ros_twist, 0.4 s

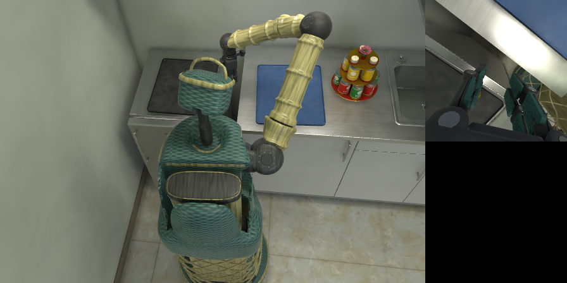R 649 -52 124, 0 -1 -100, -96 -28 0, 44. Base. Camera -721 -163 1602, 54 10 -83, 7 -99 -8

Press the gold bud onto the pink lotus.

twist: {linear: {x: -0.017, y: 0.225, z: -0.076}, angular: {x: 0.00, y: 0.00, z: 0.08}}
gripper: {position: 0.044}
cmd_vel: {linear: {x: 0.000, y: 0.000}, angular: {z: 0.000}}
